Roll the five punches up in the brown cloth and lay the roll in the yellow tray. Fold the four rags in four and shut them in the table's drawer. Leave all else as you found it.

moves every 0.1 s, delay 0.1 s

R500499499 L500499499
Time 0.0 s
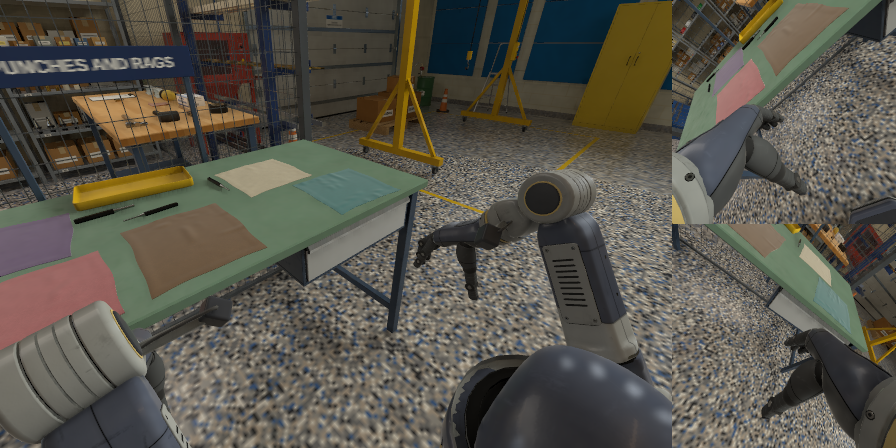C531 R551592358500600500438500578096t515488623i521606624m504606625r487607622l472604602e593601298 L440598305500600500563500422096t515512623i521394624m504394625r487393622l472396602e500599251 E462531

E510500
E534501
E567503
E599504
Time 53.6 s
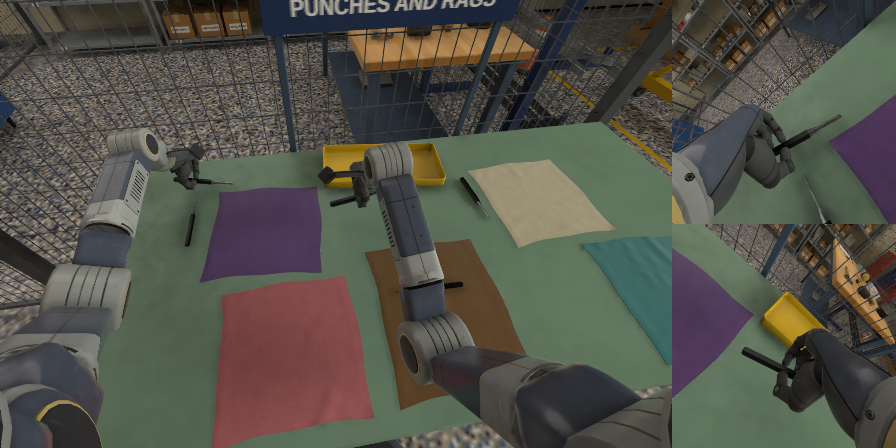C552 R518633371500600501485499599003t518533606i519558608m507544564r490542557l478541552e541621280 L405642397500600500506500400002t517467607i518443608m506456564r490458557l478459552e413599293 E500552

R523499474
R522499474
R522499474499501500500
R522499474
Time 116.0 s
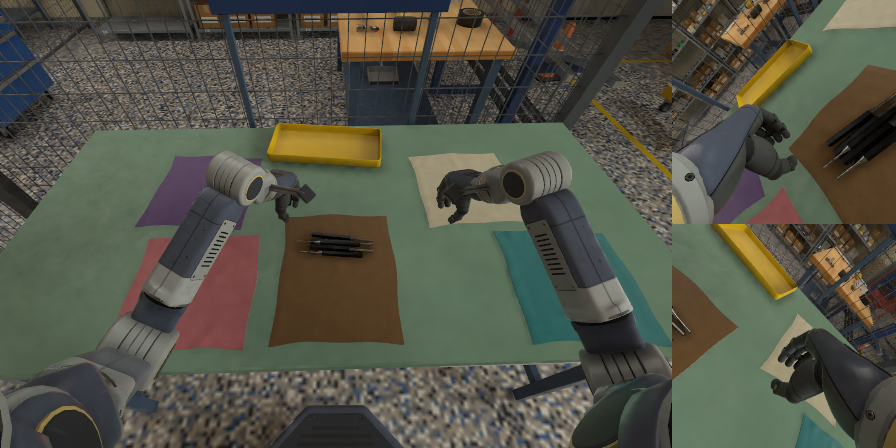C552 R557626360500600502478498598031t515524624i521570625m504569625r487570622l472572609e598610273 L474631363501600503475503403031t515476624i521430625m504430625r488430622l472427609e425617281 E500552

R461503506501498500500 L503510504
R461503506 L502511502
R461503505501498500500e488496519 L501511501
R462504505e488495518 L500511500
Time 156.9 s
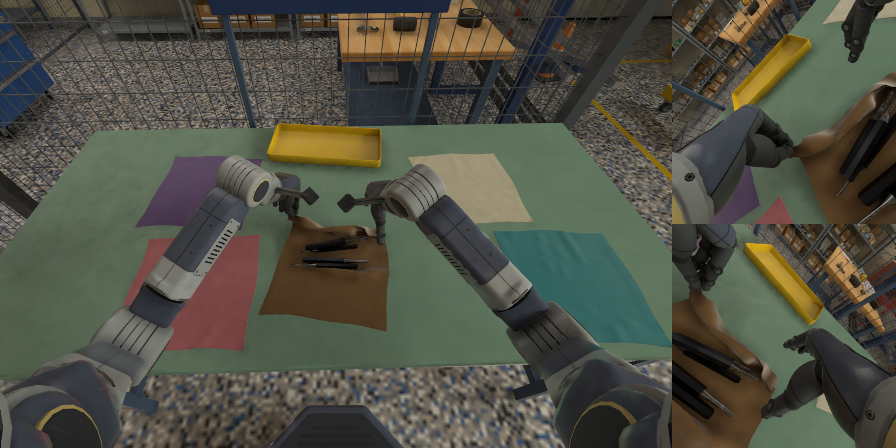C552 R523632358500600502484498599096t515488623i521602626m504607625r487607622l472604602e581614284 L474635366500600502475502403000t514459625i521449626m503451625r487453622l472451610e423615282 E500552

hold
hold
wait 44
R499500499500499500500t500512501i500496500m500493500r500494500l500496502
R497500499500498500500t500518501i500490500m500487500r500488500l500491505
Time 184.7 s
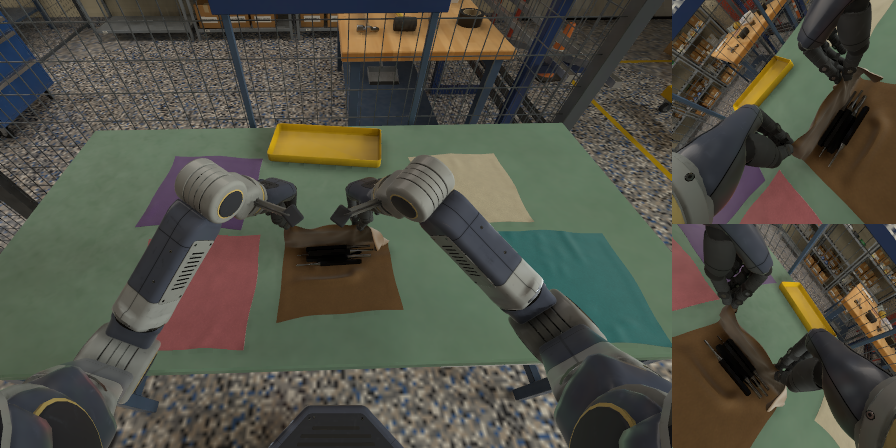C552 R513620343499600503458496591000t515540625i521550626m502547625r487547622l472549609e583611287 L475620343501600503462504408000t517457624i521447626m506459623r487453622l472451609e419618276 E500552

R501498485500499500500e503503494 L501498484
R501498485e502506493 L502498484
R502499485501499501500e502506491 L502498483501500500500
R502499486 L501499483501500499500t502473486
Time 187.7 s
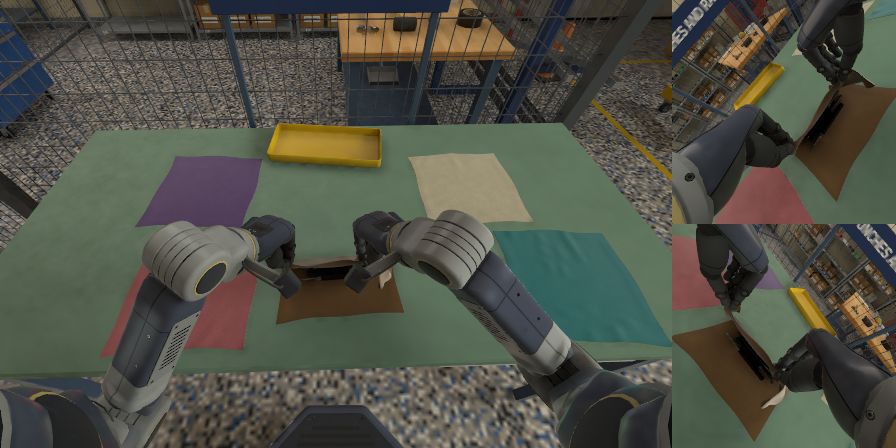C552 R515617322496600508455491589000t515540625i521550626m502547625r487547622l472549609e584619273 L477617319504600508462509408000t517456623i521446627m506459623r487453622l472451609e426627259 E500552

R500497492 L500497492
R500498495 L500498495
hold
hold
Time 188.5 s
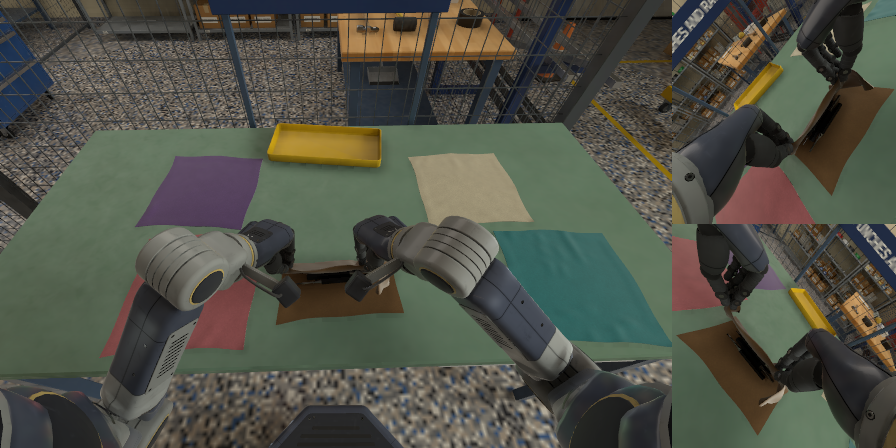C552 R515617320496600507455492589000t515540625i521550626m502547625r487547622l472549609e584619273 L477617318504600508462509408000t517456623i521446627m506459623r487453622l472451609e426627258 E500552

hold
hold
hold
hold
hold
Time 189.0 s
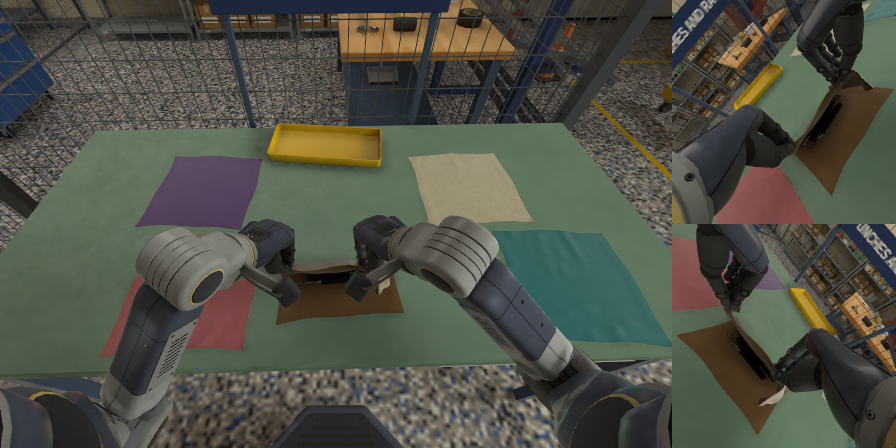C552 R515617320496600507455491589000t515540625i521550626m502547625r487547622l472549609e584619273 L477617318504600508462509408000t517456623i521446627m506459623r487453622l472451609e426627258 E500552

hold
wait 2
R500499496e503498501 L500499496
R501498493 L500498493
R501497492 L501498492
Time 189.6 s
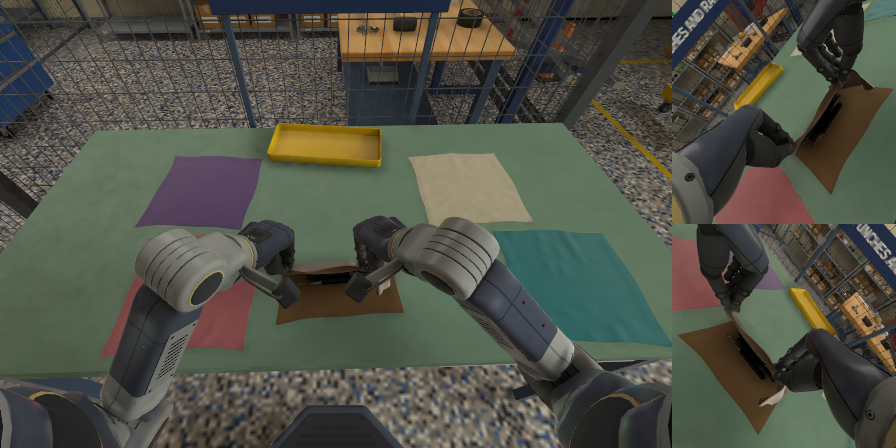C552 R515616319496600508455491589000t515540625i521550626m502547625r487547622l472549609e585619273 L477616317504600508462509408000t517456623i521446627m506459623r487453622l472451609e426627258 E500552

R500498491 L501498491
R500498491 L501498491
R501498493 L500498493
L500499496
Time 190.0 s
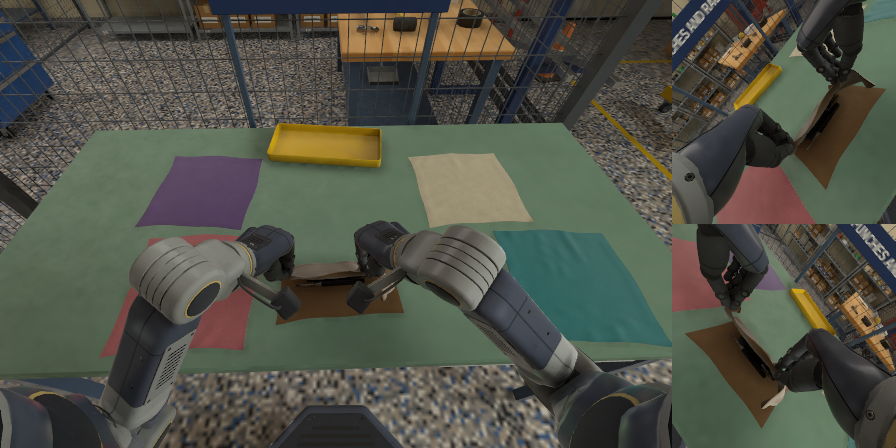C552 R515616316496600508455491589000t515540625i521550626m502547625r487547622l472549609e584619272 L477616314504600508462509408000t517456623i521446627m506459623r487453622l472451609e427628257 E500552

R500499498
hold
hold
hold
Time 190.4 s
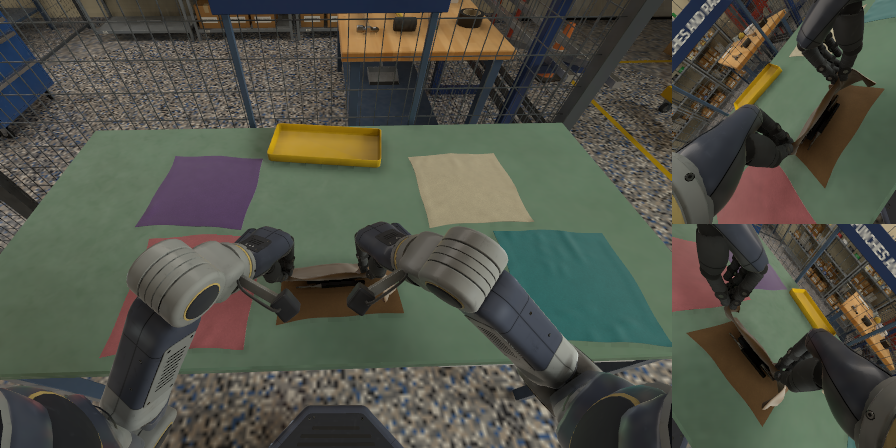C552 R515615316496600507455492589000t515540625i521550626m502547625r487547622l472549609e584619272 L477616314504600508462509408000t517456623i521446627m506459623r487453622l472451609e428628256 E500552

R500498502 L500499502
R499498506 L500498506499500500500
R499498509499500499500 L499497509
R499497510 L499496510
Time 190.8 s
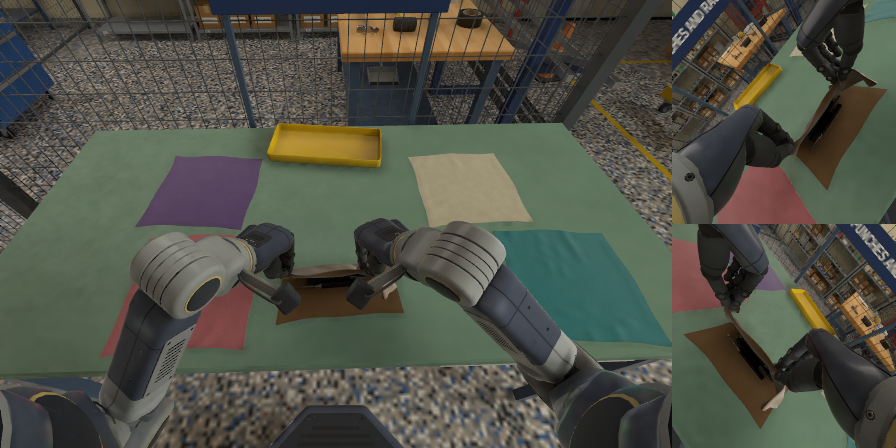C552 R515615319497600507455492589000t515540625i521550626m502547625r487547622l472549609e584618275 L477615316504600507462508408000t517455623i521446627m506459623r487453622l472451609e425626261 E500552

R499496511 L499496511499500501500
R499496512499500500500 L500496512
R499496514 L500496514499500500500
R499495516499500499500 L499495516499500500500
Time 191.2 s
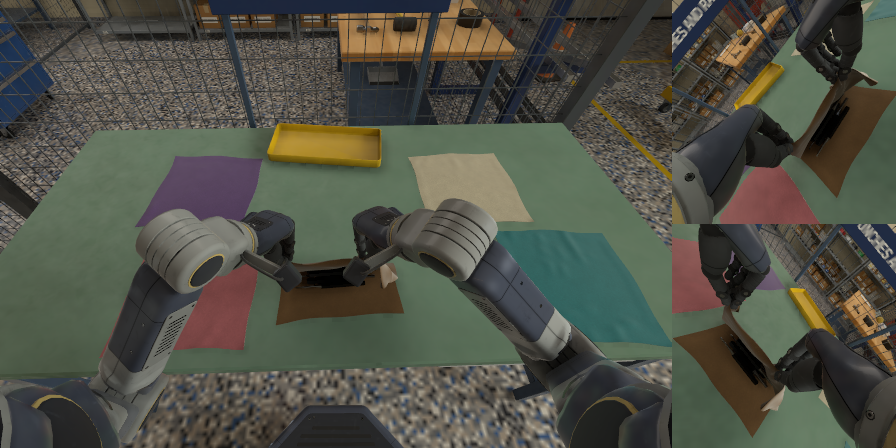C552 R514613325497600505454494589000t515540625i521550626m502547625r487547622l472549609e584615280 L477613323503600505461506408000t517455623i521446627m506459623r487453622l472451609e422623268 E500552

R499496517 L498496518
R499497518499500500500 L499497518499500501500
R499498518499500500500 L499498518e494489516
R499499518 L499498518499500500500
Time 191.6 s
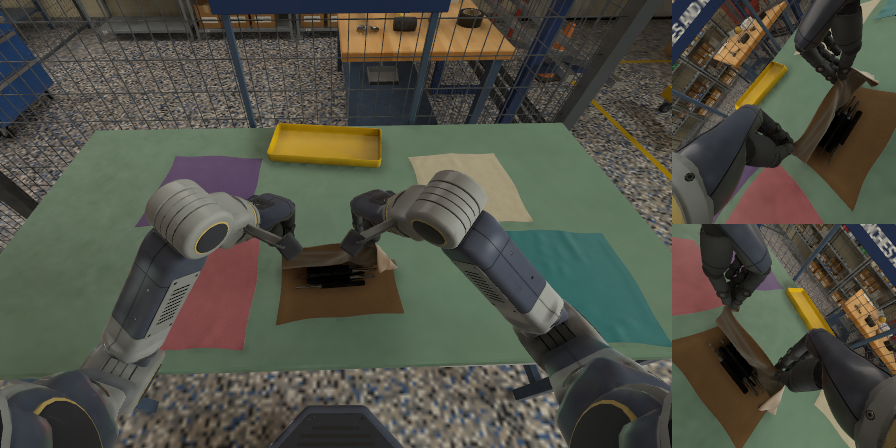C552 R514612333498600503454497589000t515540625i521550626m502547625r487547622l472549609e583611286 L476612331502600504461504408000t517455623i521446627m506459623r487453622l472451609e420618276 E500552

R498500518500500500500 L499500518
R499501518 L499501518
R499502518e501493506 L498502518
R499503517 L499504517
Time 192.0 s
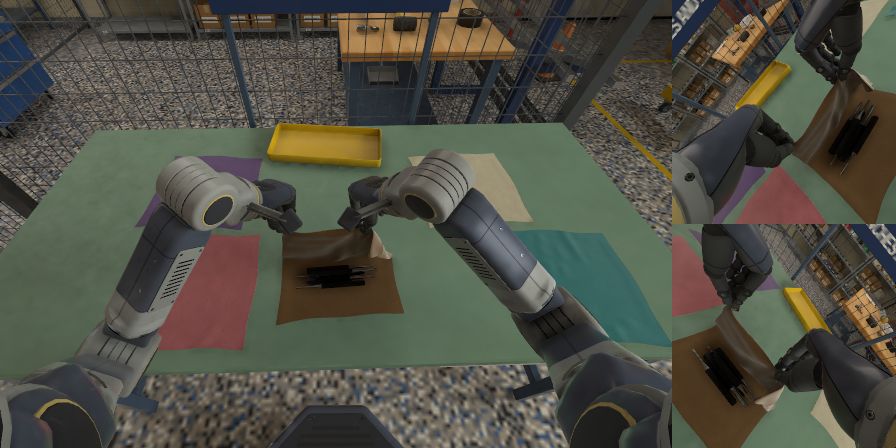C552 R513613342498600503454497589000t515540625i521550626m502547625r487547622l472549609e583609289 L476613340502600503461503408000t517455623i521446627m506459623r487453622l472451609e419616279 E500552

R499504517 L499505517
R499505517 L499504518
R499505517 L499504517
R499505517 L499505517
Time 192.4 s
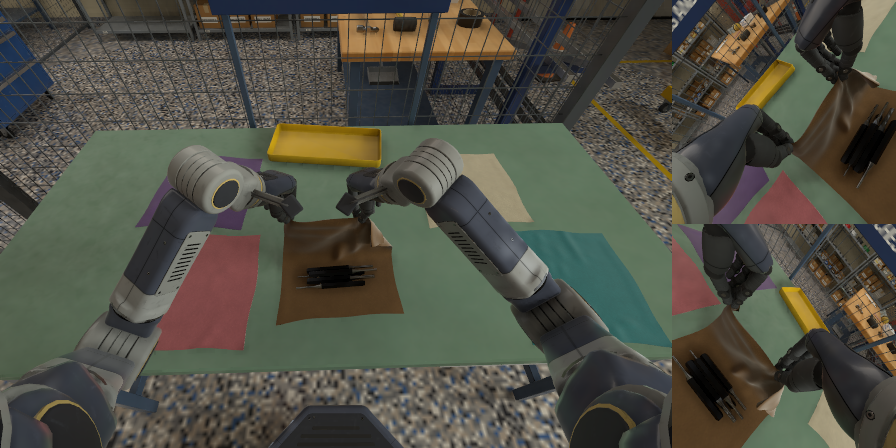C552 R513615349498600503454497589000t515540625i521550626m502547625r487547622l472549609e582607291 L475615347502600503461503408000t517455623i521446627m506459623r487453622l472451609e419615281 E500552

R499506516 L498506517
R499507516 L498507516
R499507516 L499508516
R499508516 L499508516
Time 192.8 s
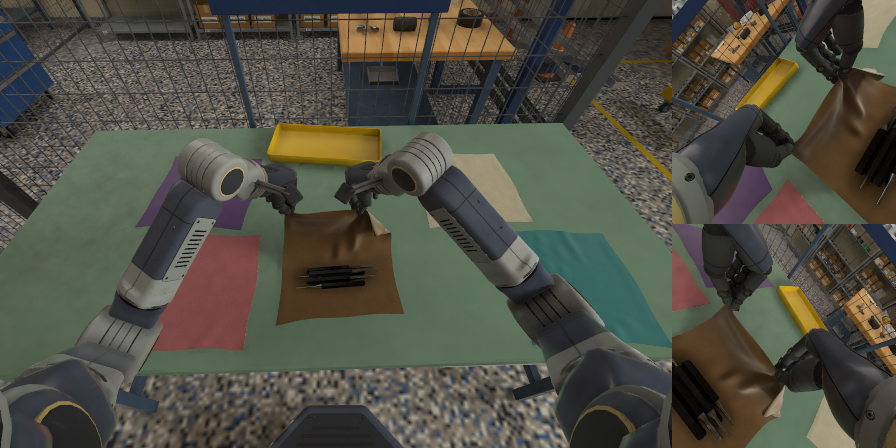C552 R512619356498600503454497589000t515540625i521550626m502547625r487547622l472549609e581606292 L475619354502600503461503408000t517455623i521446627m506459623r487453622l472451609e420613283 E500552

R499509515 L499509515
R499510515 L499510515e499497504
R499510514 L499510515
R499510514 L499510515
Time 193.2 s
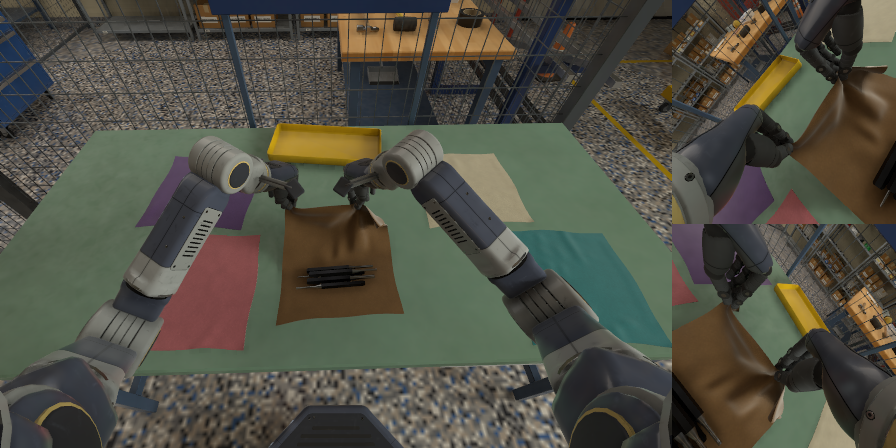C552 R511624364498600503454497589000t515540625i521550626m502547625r487547622l472549609e579606294 L474624363502600503461503408000t517455623i521446627m506459623r487453622l472451609e420612284 E500552

R499511514e498496505 L499510514
R499511514 L499511514
R499510514 L499510514
R499509515 L499509515
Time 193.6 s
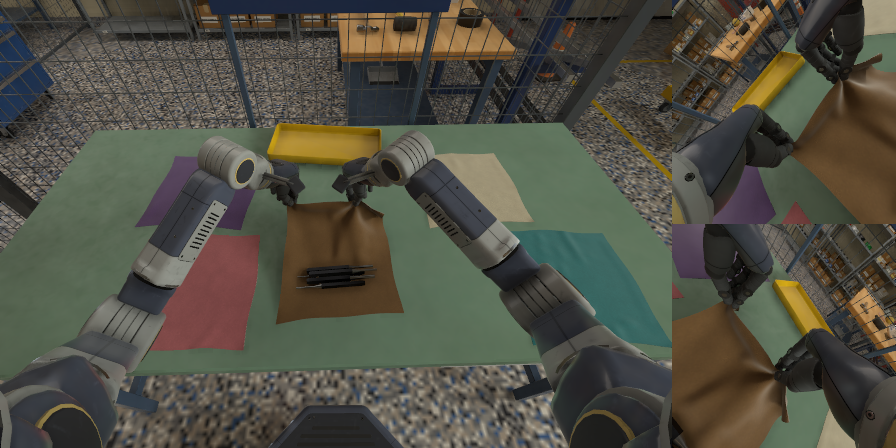C552 R511628370498600503454497589000t515540625i521550626m502547625r487547622l472549609e578605296 L474628368502600503461503408000t517456623i521446627m506459622r487453622l472451609e421611286 E500552

R499508515 L499508516
R500507515 L499507515
R500506514 L499505514
R500504512 L499504513
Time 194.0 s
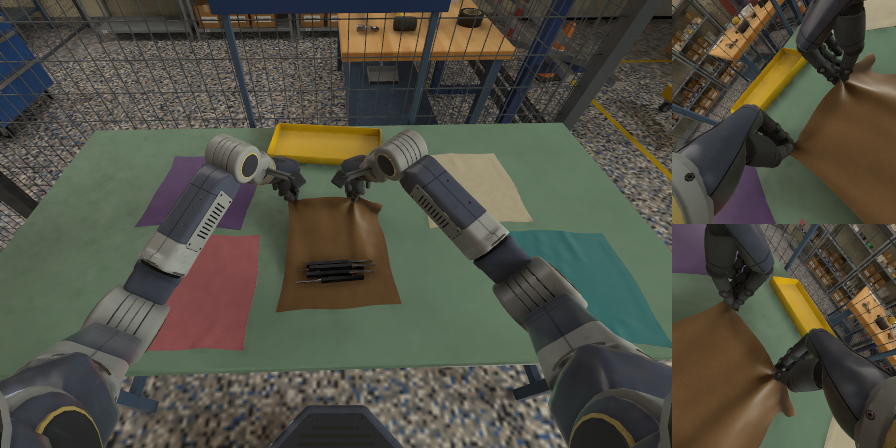C552 R511632378498600503454497589000t515540625i521550626m502547625r487547622l472549609e576603298 L473632376502600503461503408000t517455623i522445627m506459622r487453622l472451609e422610289 E500552

R499503511 L499503511
R499503510 L500503510
R500502508 L500503508
R500502506 L500502507
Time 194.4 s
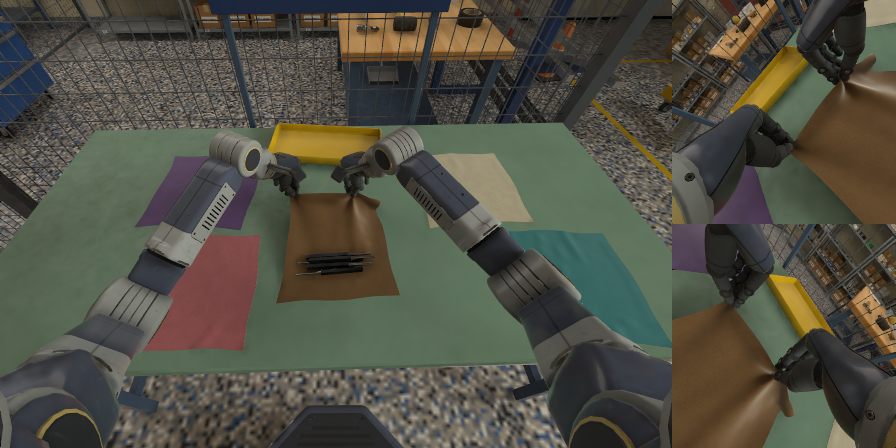C552 R510633382498600503454497589000t515540625i521550626m502547625r487547622l472549609e574602300 L473633380502600503461503408000t517455623i522445627m506459622r487453622l472451609e423608292 E500552

R500501503
R500499501
L500499499
hold
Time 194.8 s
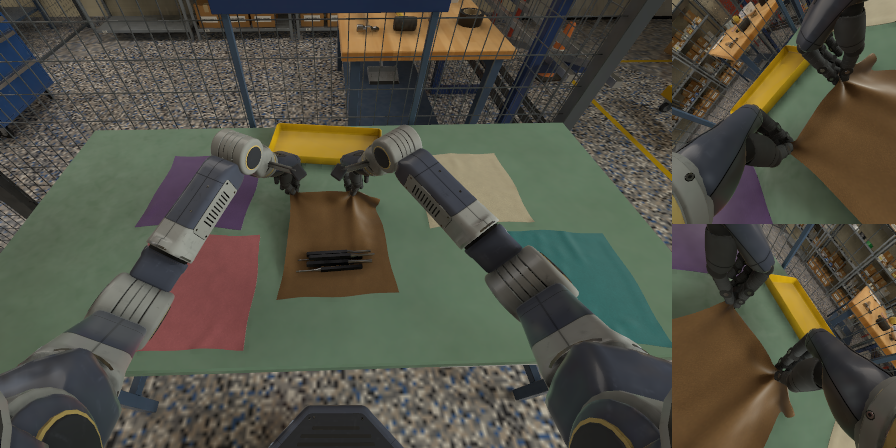C552 R510633383498600503454497589000t515540625i521550626m502547625r487547622l472549609e573601301 L473633382502600503461504408000t517454623i522444627m505461621r487453622l472451609e424607292 E500552

hold
R500500499
hold
hold
hold
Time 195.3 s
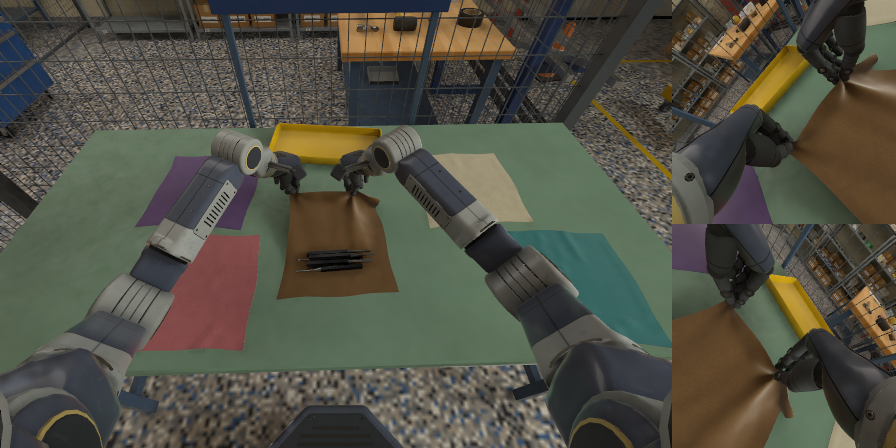C552 R510634383498600503454497589000t515540625i521550626m502547625r487547622l472549609e573601300 L473634382502600503461504408000t517454623i522444627m505461621r487453622l472451609e424607292 E500552

hold
R501502497 L500502498
R501505496 L500505496
R500508495 L501507495
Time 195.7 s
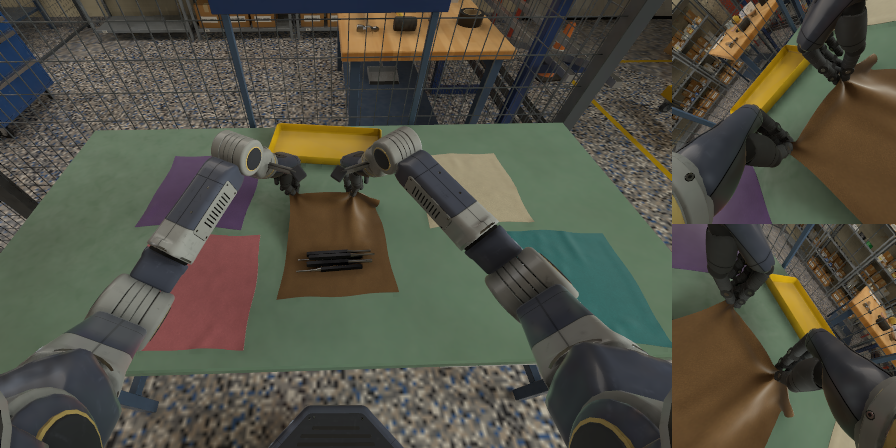C552 R510635382498600503454496589000t515540625i521550626m502547625r487547622l472549609e573602300 L473635381502600503461504408000t517454623i522444627m505461621r487453622l472451609e424608291 E500552

R500508494 L501508494
R501509494 L500510494
R501509494 L500510494
R500509494 L500509494e498502496
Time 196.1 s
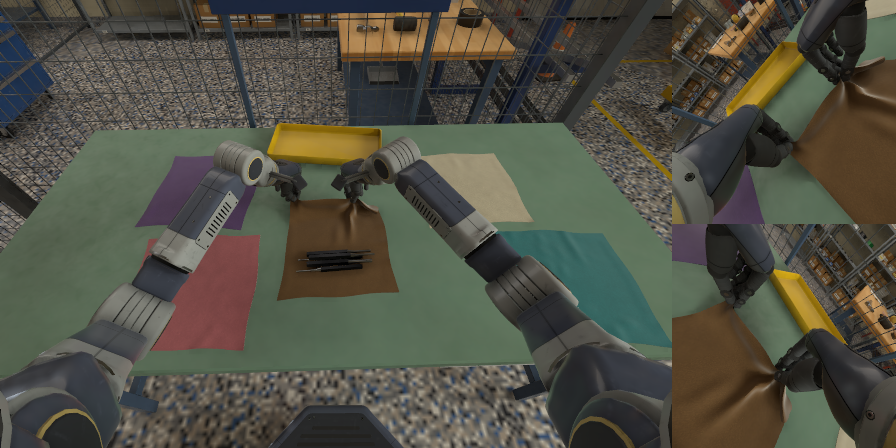C552 R510639380498600503454497589000t515540625i521550626m502547625r487547622l472549609e574605297 L473639379502600503461504408000t517454623i522444627m505461621r487453622l472451609e424611289 E500552

R500509495 L501509494
R500508495 L501508495
R501506496 L500506496
R500504497 L500503497
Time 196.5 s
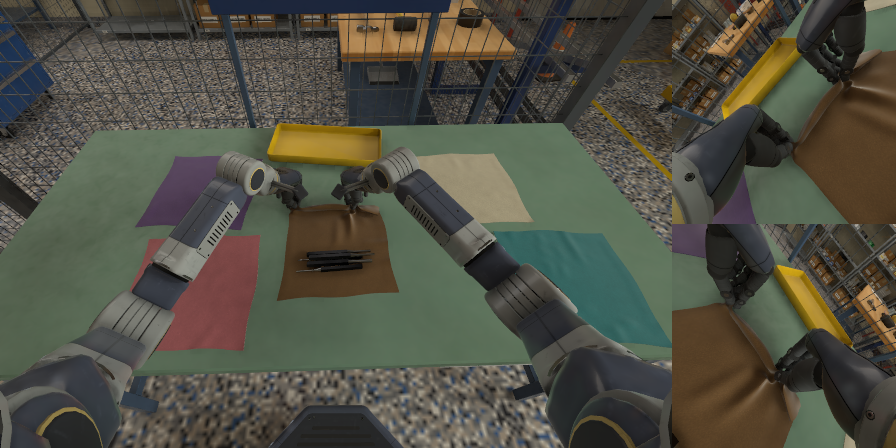C552 R510643379498600503454496589000t515540625i521550626m502547625r487547622l472549609e574607295 L473643377502600503461504408000t517454623i522444627m505461621r487453622l472451609e423612287 E500552

R500501498
hold
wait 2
Lt502476487i498521491m500500499
Rt503521490i499491496m502499498r500506501l498506501 Lt500487493i498514495m499493502r500493501l499494501
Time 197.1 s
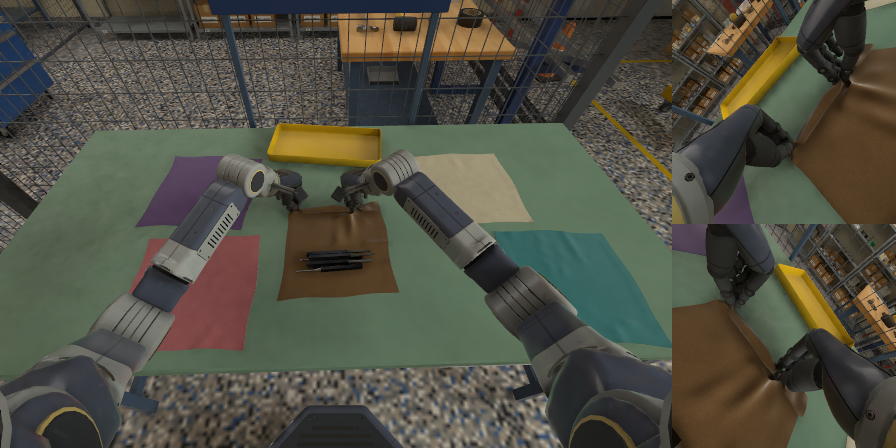C552 R510643378498600503454497589000t515540625i521550626m502547625r487547622l472549609e574607295 L473643377502600503461504408000t517454623i522444627m505461621r487453622l472451609e423612286 E500552

Rt501499498i500510501m501513501r499515501l498516501 Lt498509501i500498499m499480505r499480502l498484501
Rt500483499i500519500m500521501r499522500l500522500 Lt499520502i501486498m500469506r499474501l499477500
Rt500479500i500519500m501522500r500516499 Lt499524503i500484498m499468507r500483500l501484499
Ri500515499r501508499 Lt499522502m499483501r501493498
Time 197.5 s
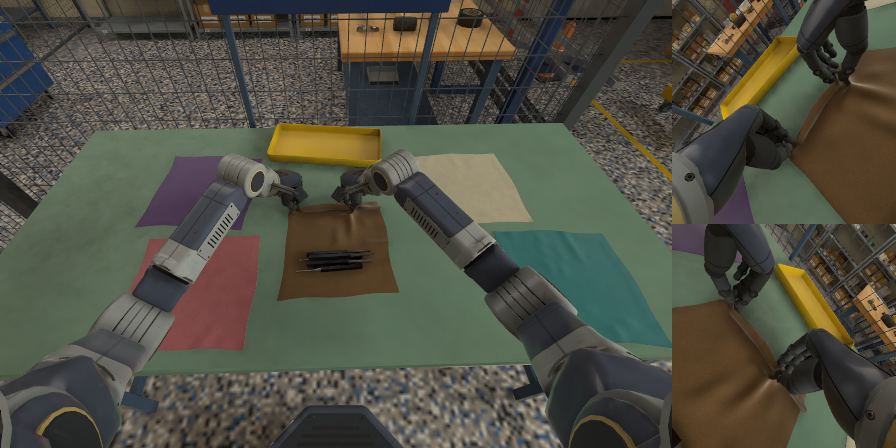C552 R510643378498600503454497589023t515528624i521566626m503566626r486567622l471569610e574607295 L473643377502600503461504408021t516469624i521433626m505434626r486429623l471430610e423612286 E500552

Rt500493500r501506500l501506499 Lt499510500m499494499r501497498l502495499
Li500499500r501498499l501496500
Rr500504500l501503500
hold
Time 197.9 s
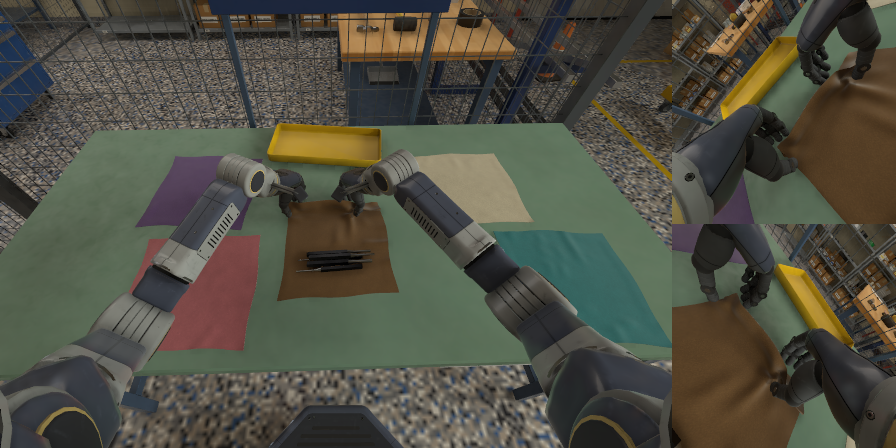C552 R510643378498600503454496589037t515521624i521573625m504572625r487573622l472575609e574607295 L473643377502600503461504408036t515479624i521427625m504428625r488427622l473425609e423612286 E500552

Ri500499500
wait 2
R501491499e503494505 L499491499
R502481498 L499482499
R505475494500498499500 L498476496500501500500
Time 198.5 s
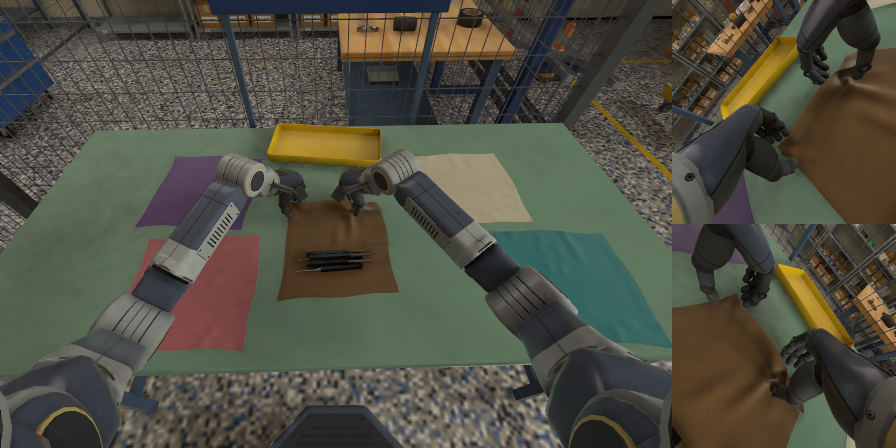C552 R511639378498600503454496589036t515521624i521572625m504572625r487573622l472575609e575605296 L473639377502600503461504408036t515479624i521427625m504428625r488427622l473425609e423611287 E500552

R508474488500495500500 L498475490500504500500
R514481479500491500500 L496480482500509500500
R519489471499487500500 L496488474500514501500
R521494468499486500500 L496494470500516501500
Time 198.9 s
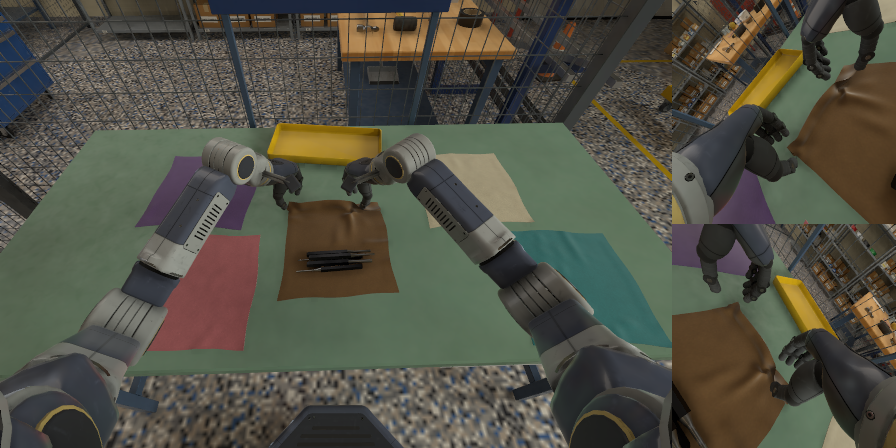C552 R515632372498600503446497584036t515521624i521572625m504572625r487573622l472575609e582606292 L472632372502600503453504412036t515479624i521427625m504428625r488427622l473425609e420611285 E500552

R521496468499486500500 L495496470499516500500
R521497468499486499500e519506479 L495496469499516500500e489503487
R521496468499485499500e518504479 L495496469499516500500
R521496468499485500500e515505479 L494496469499516500500
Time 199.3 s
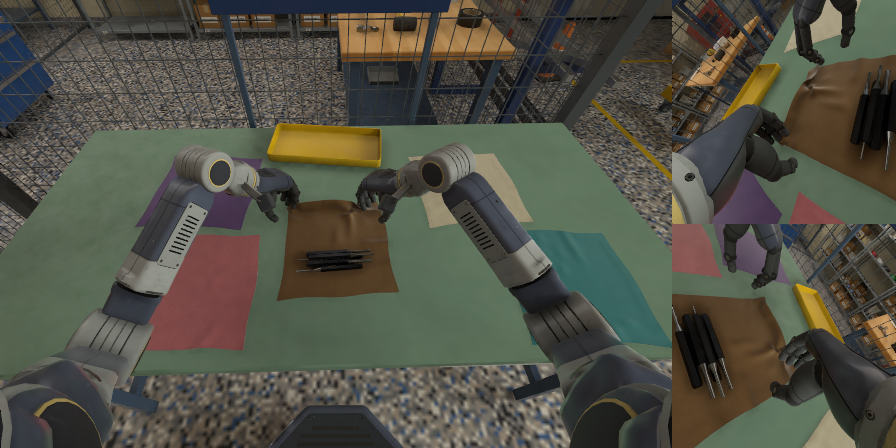C552 R525630358499600502429497571036t515521624i521572625m504572625r487573622l472575609e590610282 L469630359502600503433503426036t515479624i521427625m504428625r488427622l473425609e415614278 E500552

R521496468499486500500e513505479 L495496469499516500500
R521496468499486500500e512504480 L495496470499516501500
R520497470499487500500 L495496472499515501500
R516498475499489499500 L496497477499512500500
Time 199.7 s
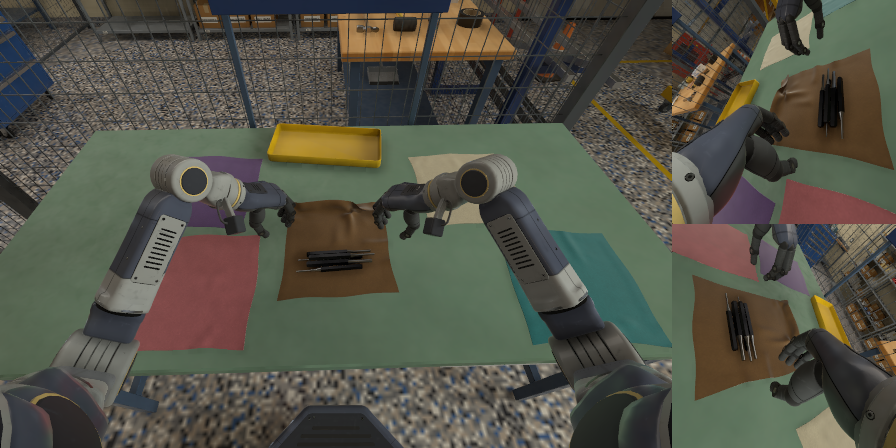C552 R535628344498600502415497552036t515521624i521572625m504572625r487573622l472575609e595612273 L467628344502600502416502447036t515479624i521427625m504428625r488427622l473425609e413616273 E500552

R512498481499491499500 L497498482500509500500
R506498489499495500500 L498499490500505500500
R502499496 L499499496499502500500
hold
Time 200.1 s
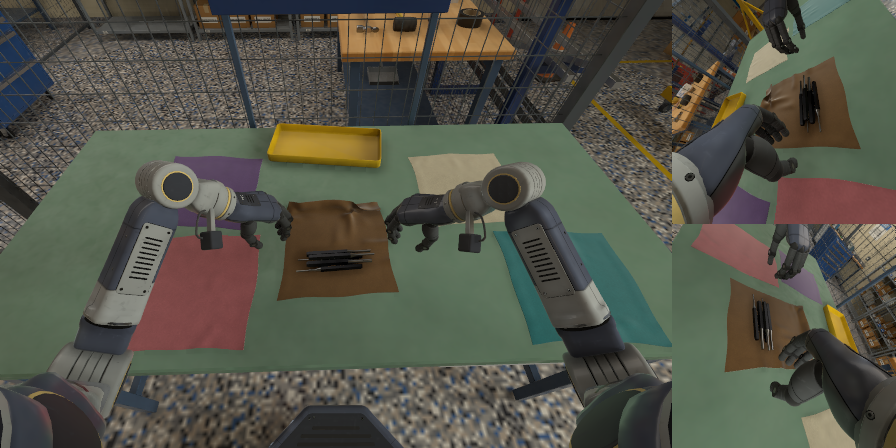C552 R538627339498600501411498545036t515521624i521572625m504572625r487573622l472575609e596613270 L466627340502600501411502454036t515479624i521427625m504428625r488427622l473425609e412616271 E500552

hold
R497502494500496500500t500503500i500498500m500498500r500497500l500497500 L503502493500503500500t500497500i500503500m500502500r500503500l500503500
R494505489500491500500t500506500i500497500m500499500 L506505486500507500500t501493499
R491507485500487500500t500502500i500498500m500498500 L509507481500510500500t500498500r500502500l500502500
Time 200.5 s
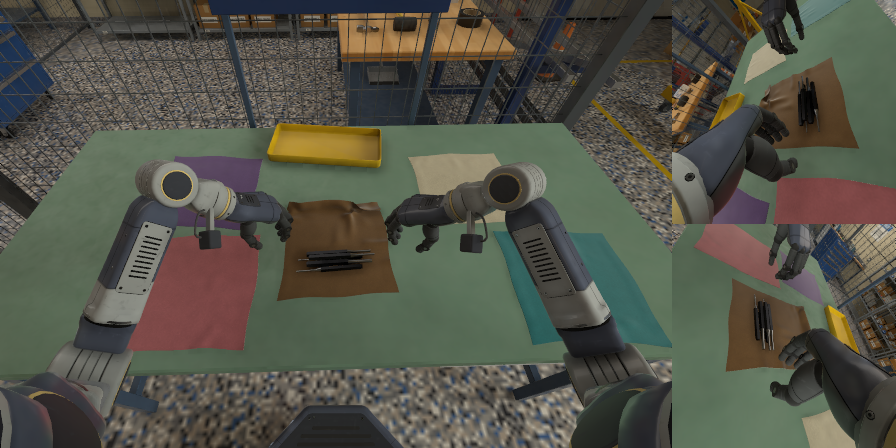C552 R537628337498600501409498541034t515522624i521571625m504571625r487572622l472574609e596613269 L467628338502600501410502457034t515478624i521429625m504429625r488428622l473426609e413617270 E500552

R489508483500485500500t500507499i500496500m500498500 L510508478500512500500t501492499i500504499m500502499
R488508482500484500500t501516496i500491498m500495499 L510509476500513500500t500502501i501500500m500501500
R489509481500484500500t500503500i500499500m500499500 L510509476500513500500i500499500
R489509481500484500500t499493502i500504501m500501501 L511509476500513500500
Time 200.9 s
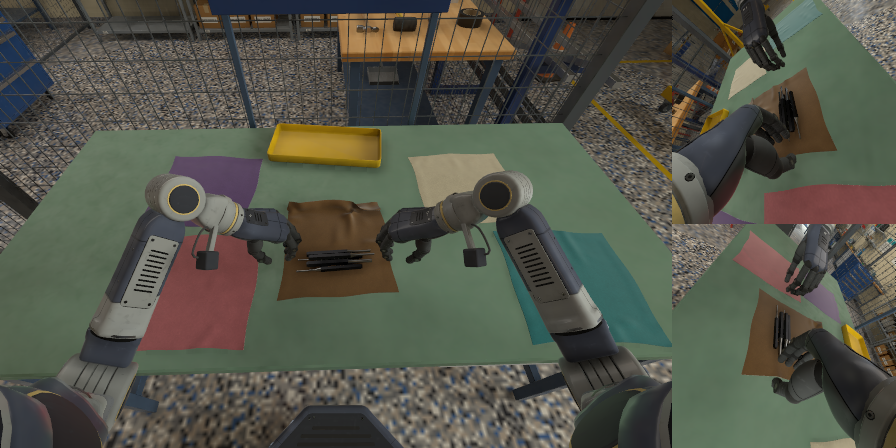C552 R533632330499600500402499519017t516534622i521564624m504568624r487570622l472572609e594615269 L471632329502600500403502474027t515473624i521431625m504431625r488430622l473428609e415620266 E500552

R489509482500484500500e500500501 L511510477500512500500
R490513484500486500500e499501500 L509514481500510500500
R492517487500489500500t500498500e497503497 L506517485500508500500
R496518492500494500500 L503518491
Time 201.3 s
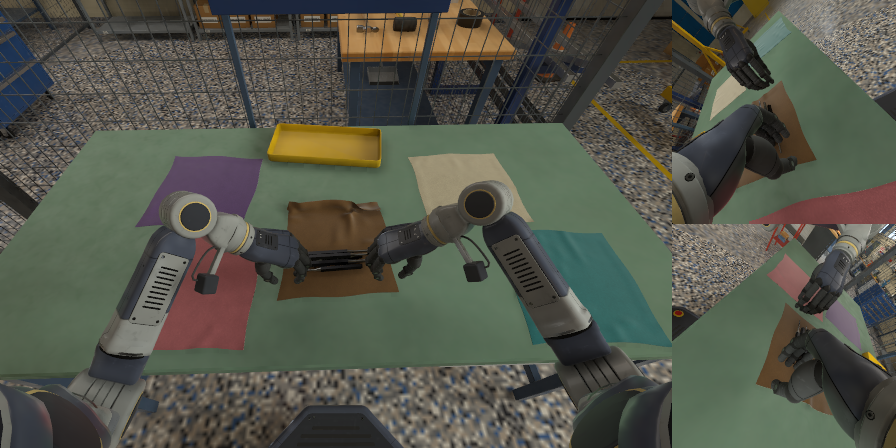C552 R528637323499600500400499497031t515524625i521570626m504569626r487570622l472572609e593615268 L476638320502600501400502491031t515476625i521430625m504431625r488430622l473428609e418623260 E500552

R499517497500498500500 L501516497
R500511499 L500510499
hold
hold
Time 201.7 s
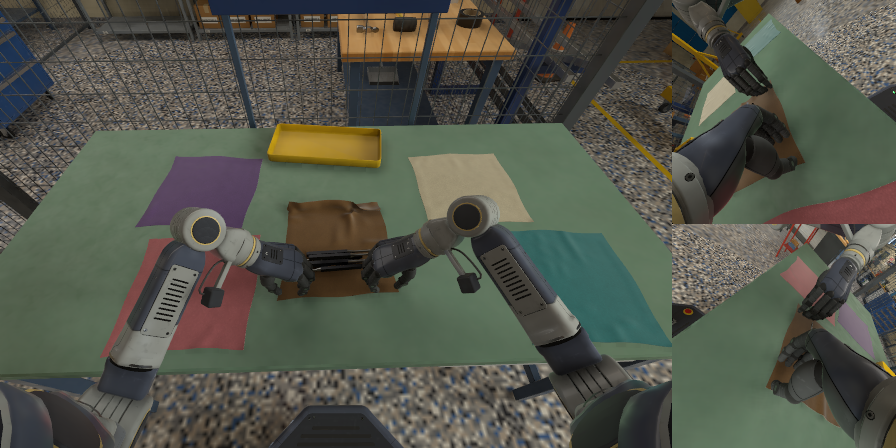C552 R528643322499600500400499493031t515524624i521570626m504569626r487570622l472572609e592617266 L476643319502600500400502493031t515476625i521430625m504431625r488430622l473428609e420625257 E500552

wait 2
R500501499 L500501499
R500502499 L500503499
R500503499 L500504499e497499501
R500504499 L500504499e497499501
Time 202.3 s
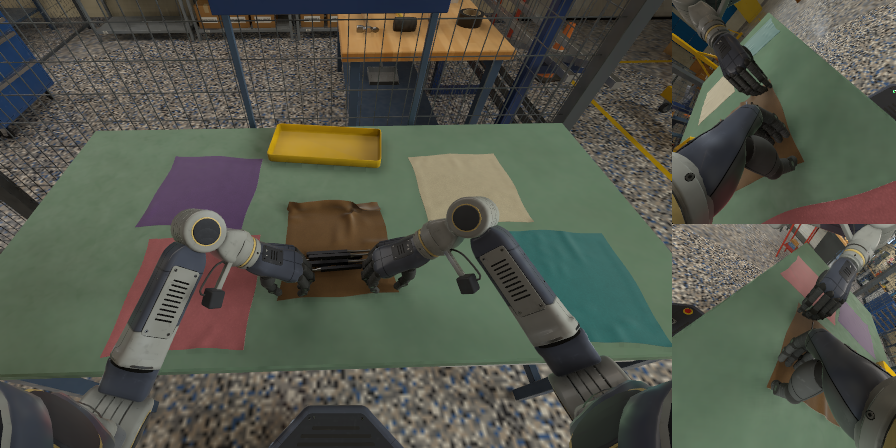C552 R528644322499600500400499493031t515524624i521570626m504569626r487570622l472572609e592617266 L476644319502600500400502493031t515476625i521430625m504431625r488430622l473428609e420625257 E500552

R500504499 L499504499
R500503499 L500503499
R500502499
L500502500
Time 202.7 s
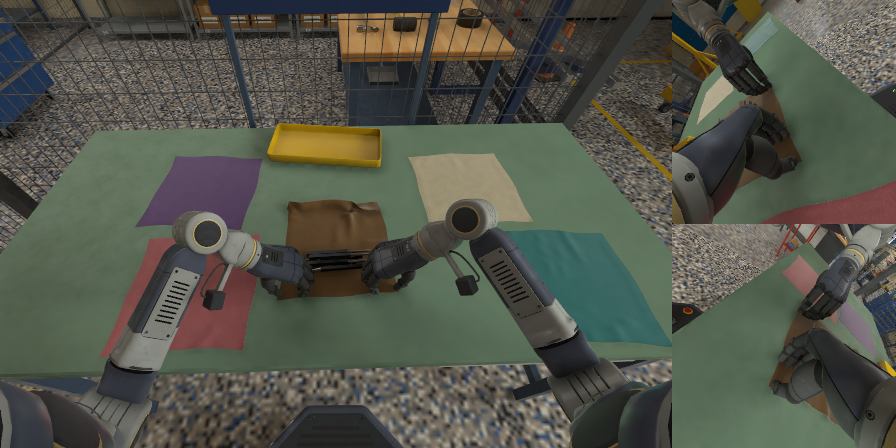C552 R528645322499600500400499494031t514524624i521570626m504569626r487570622l472572609e592618265 L476645319502600501400502493031t515476625i521430625m504431625r488430622l473428609e420625257 E500552

Rt501500500
Rm499501499
Rt501504500i500495499m500495499r500496500l500496500 Lt500496500i500504500m500504500r500504500l500504500
R499502499t501505500i500494500m500495500r500495500l500495500 L501502499t500495500m500505500r500505500l500505500
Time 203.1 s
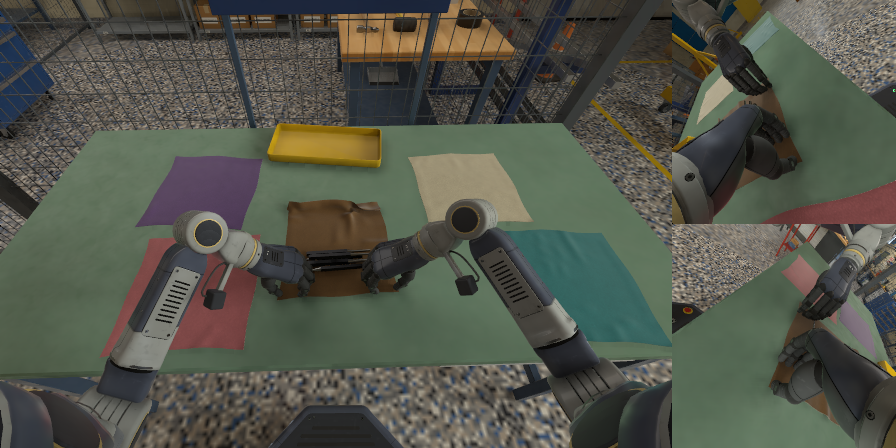C552 R528645322499600500400499494030t514524624i521569626m504569625r487570622l472572609e592618266 L476645319502600500400502493030t515476625i521431625m504431625r488430622l472428609e420625257 E500552

R498502499r500495500l500495500 L502502499t500495500i500504500m500505500r500505500l500505500
R497502499t500504500i500495500m500496500r500495500l500495500 L503502500t500495500i500505500m500505500r500505500l500505500
R497502499t500504500i500494500m500495500r500495500l500495500 L503502500t500495500m500505500r500505500l500505500
Ri500494500m500495500r500495500l500494500 L503502500i500505500m500505500r500505500l500506500
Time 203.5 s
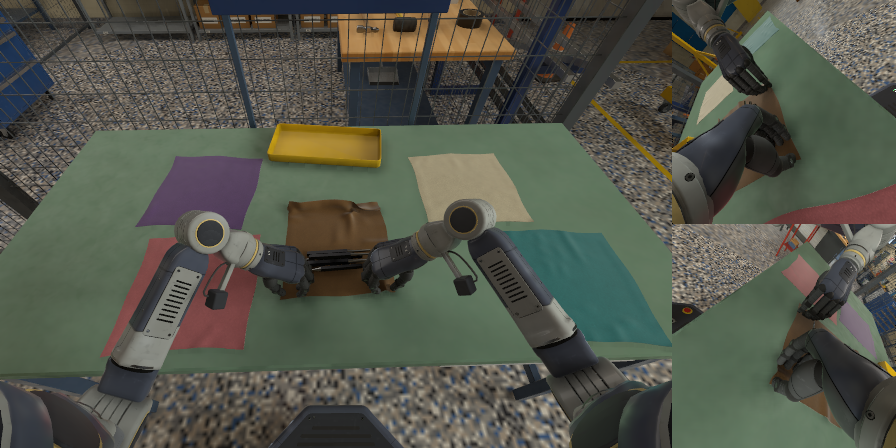C552 R527645322499600500400499494018t515529624i521562626m504562625r487563622l472565609e592618266 L477645319502600500400502493017t515470624i521437625m504438625r488437622l472435610e420625258 E500552

R498502499t500504500i500494500m500495500r500495500l500494500 L503502499t500496500i500505500m500505500r500505500l500506500
R497502499t500504500i500494500m500495500r500495500l500494500 L503502499t501496500i500505500m500505500r500505500l500506500
Rt500504500i500494499m500495500r500495500l500494500 L503502499t501496500i500505500m500505500r500505500l500506500
R498502499t500504500i500493499m500495500r500495500l501494500 L502502499t501495500i500506500m500505500r500505500l500506500
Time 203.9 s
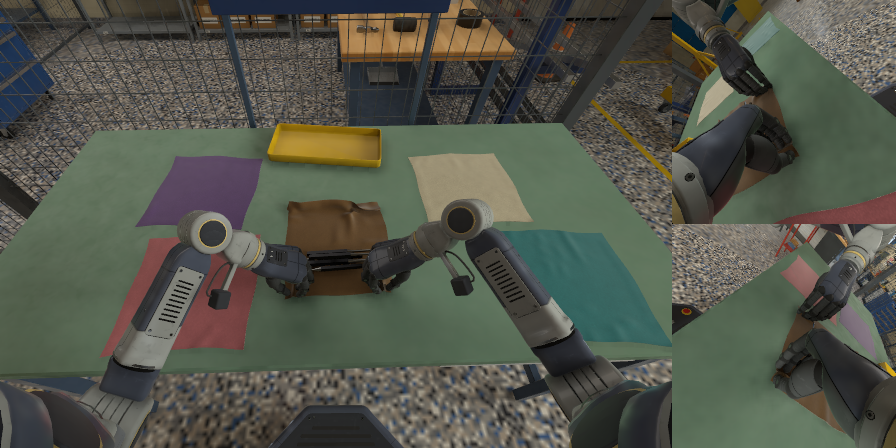C552 R525645322498600500400498494006t515535624i521555626m504555625r487556622l472556609e591618266 L478645319502600501400502493007t515465624i521442626m504445625r488444622l472444610e420625258 E500552

R498502499t500504500i500494499m500495500r500494500l501494500 L502502499t501495500i500506500m500505500r500505500l500506500
R498502499t500504500i500494500m500495500r500494500l500494500 L502502499t500495500i500506500m500505500r500505500l501506500
R498502499t500504500i500495499m500495500r500494500 L502502500t500494500i500507499m500506500r500506500
R498502499t500506500i500495499m500494500 L502502500t501493499i500507498m500506499r500505500
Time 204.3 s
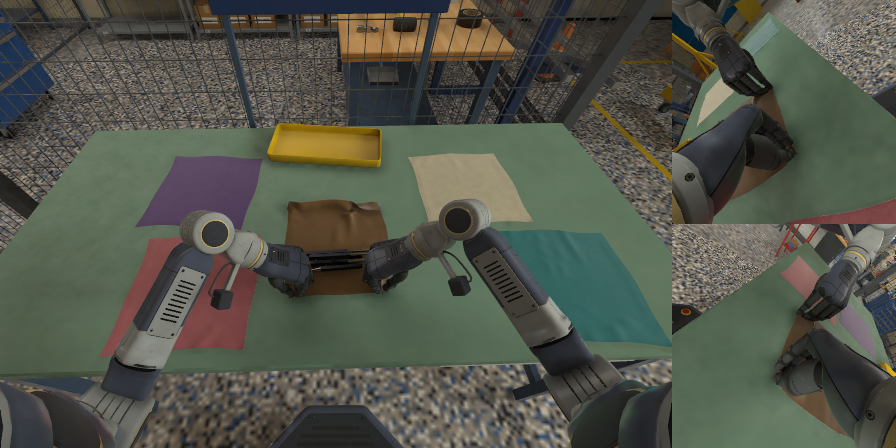C552 R524645322498600500400498494000t515536625i521551626m504551626r487549622l472550610e591618267 L479645319502600501400502493000t514463625i521447626m504448626r488450622l472450610e420625259 E500552

R498502499t501507498m500498499 L502502500t501490497i500506498m501503498
Rt502520493i499489496m500494497 Lt503478492i499512496m501506497
Rt504532486i498482492m501491495 Lt505468485i498517493m501509495
Rt504535483i497481491m501489494 L500502499t505465484i498518492m501510495
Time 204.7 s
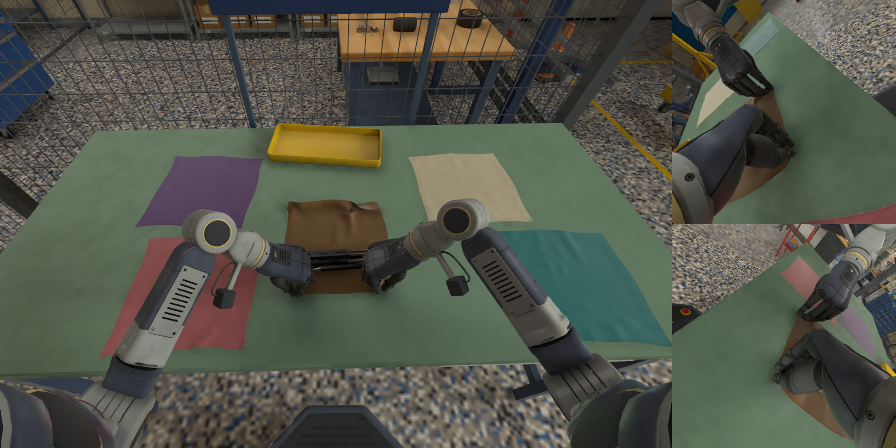C552 R524645322499600500400499494000t515537625i520550626m504550626r487547622l472549610e591618267 L480645319502600501400502493000t513459624i522451625m504449626r488453622l473451610e420625259 E500552

Lt505467484m501510495
hold
Rt504532484 Lm500511495
Rm502492496
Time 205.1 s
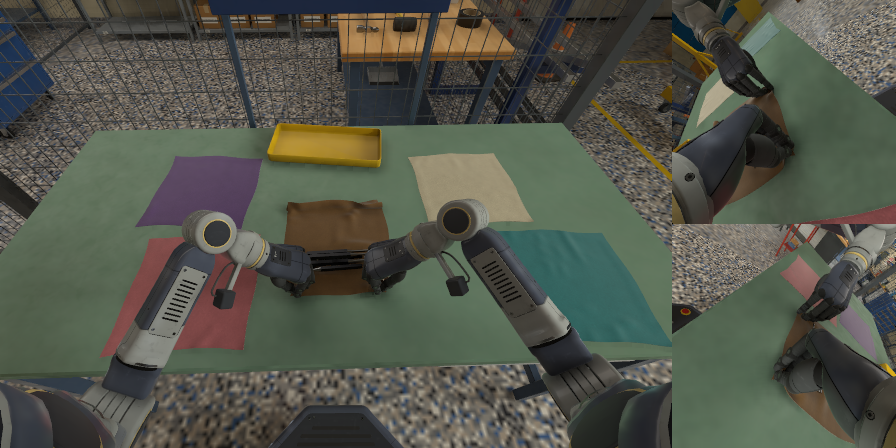C552 R524645322499600500400499494000t516540624i522551626m502548625r487547622l472549610e591618267 L480645319502600501400502493000t512458624i521452625m504449626r488453622l473451610e420625259 E500552

hold
Lt507469485i498517492
hold
R500499500 L500499500
R500496500 L500497500
R500494500 L500494500
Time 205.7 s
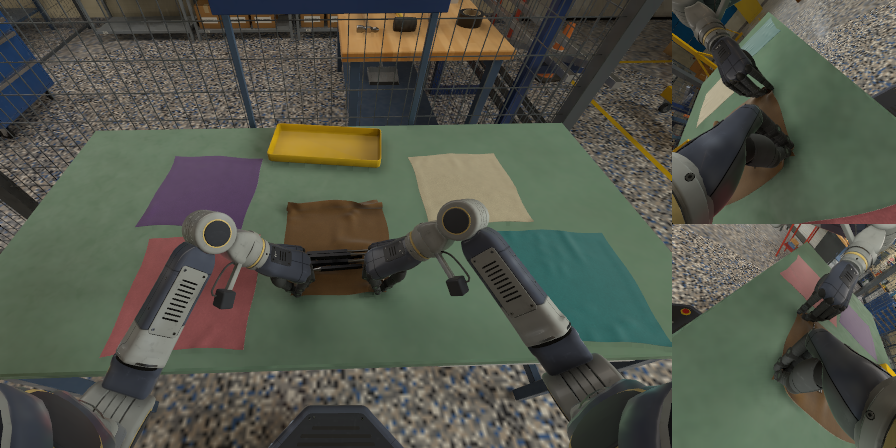C552 R524645322499600500400499493000t516540624i522551626m502547625r487547622l472549610e591618267 L480645319502600500400502493000t512458624i520452625m502449626r488453622l473451610e420625259 E500552

R500492500 L500492500
R500491500 L500491500
R500491500 L500492500
R500493500 L500493500
